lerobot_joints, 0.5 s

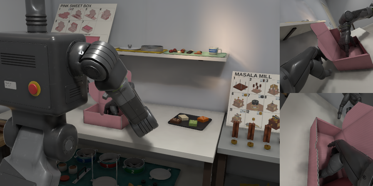R joints 35 15 -43 88 46 -70 -21, 468 -2 12, 0 -1 -100, 46 89 0, 72, tips 16 -12 123, 16 107 123, 7 44 74, -10 40 66, -21 39 60. L joints 39 36 -31 71 108 -65 -64, 538 178 104, 8 -51 -86, -39 77 -50, 22, tips 15 -21 124, 15 -73 125, 6 -43 74, -10 -40 66, -21 -39 60. Torso joints 373. Base. Camera -727 -688 536, 88 39 -26, 41 -91 2
{"right_j1.pos": 34.8, "right_j2.pos": 14.5, "right_j3.pos": -43.0, "right_j4.pos": 88.2, "right_j5.pos": 46.4, "right_j6.pos": -69.9, "right_j7.pos": -21.2, "right_grip.pos": 75, "right_thumb_x.pos": 15.8, "right_thumb_y.pos": -11.6, "right_thumb_z.pos": 122.8, "right_index_x.pos": 15.6, "right_index_y.pos": 106.6, "right_index_z.pos": 123.3, "right_middle_x.pos": 6.7, "right_middle_y.pos": 43.6, "right_middle_z.pos": 73.6, "right_ring_x.pos": -9.6, "right_ring_y.pos": 40.1, "right_ring_z.pos": 65.7, "right_little_x.pos": -21.1, "right_little_y.pos": 39.0, "right_little_z.pos": 59.8, "left_j1.pos": 39.3, "left_j2.pos": 36.2, "left_j3.pos": -30.6, "left_j4.pos": 70.7, "left_j5.pos": 108.0, "left_j6.pos": -64.5, "left_j7.pos": -63.9, "left_grip.pos": 22, "left_thumb_x.pos": 14.8, "left_thumb_y.pos": -21.4, "left_thumb_z.pos": 124.2, "left_index_x.pos": 15.4, "left_index_y.pos": -72.5, "left_index_z.pos": 125.1, "left_middle_x.pos": 6.2, "left_middle_y.pos": -43.4, "left_middle_z.pos": 74.1, "left_ring_x.pos": -9.8, "left_ring_y.pos": -40.3, "left_ring_z.pos": 66.2, "left_little_x.pos": -21.3, "left_little_y.pos": -39.2, "left_little_z.pos": 59.6, "t1.pos": 373.0, "forward.pos": 0.0, "left.pos": 0.0, "turn_left.pos": 0.0}

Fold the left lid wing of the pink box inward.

{"right_j1.pos": 34.2, "right_j2.pos": 14.5, "right_j3.pos": -43.1, "right_j4.pos": 87.4, "right_j5.pos": 46.1, "right_j6.pos": -68.9, "right_j7.pos": -21.6, "right_grip.pos": 71, "right_thumb_x.pos": 16.9, "right_thumb_y.pos": -7.7, "right_thumb_z.pos": 123.6, "right_index_x.pos": 14.7, "right_index_y.pos": 107.5, "right_index_z.pos": 122.5, "right_middle_x.pos": 6.6, "right_middle_y.pos": 43.6, "right_middle_z.pos": 73.7, "right_ring_x.pos": -9.6, "right_ring_y.pos": 40.0, "right_ring_z.pos": 65.3, "right_little_x.pos": -21.1, "right_little_y.pos": 39.2, "right_little_z.pos": 60.1, "left_j1.pos": 26.5, "left_j2.pos": 47.1, "left_j3.pos": -34.2, "left_j4.pos": 101.1, "left_j5.pos": 83.4, "left_j6.pos": -36.1, "left_j7.pos": -28.3, "left_grip.pos": 23, "left_thumb_x.pos": 14.8, "left_thumb_y.pos": -21.3, "left_thumb_z.pos": 124.2, "left_index_x.pos": 15.2, "left_index_y.pos": -72.7, "left_index_z.pos": 125.1, "left_middle_x.pos": 6.0, "left_middle_y.pos": -43.7, "left_middle_z.pos": 73.7, "left_ring_x.pos": -9.9, "left_ring_y.pos": -40.0, "left_ring_z.pos": 65.5, "left_little_x.pos": -21.4, "left_little_y.pos": -38.6, "left_little_z.pos": 59.1, "t1.pos": 372.8, "forward.pos": 0.0, "left.pos": 0.0, "turn_left.pos": 0.0}
